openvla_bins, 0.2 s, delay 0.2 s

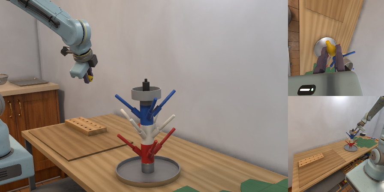R -203 -77 1144, 11 68 72, 31 -71 63, 21. Base. Camera 521, -3 -98 -20

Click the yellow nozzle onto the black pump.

147 115 113 155 144 162 2 128 128 128
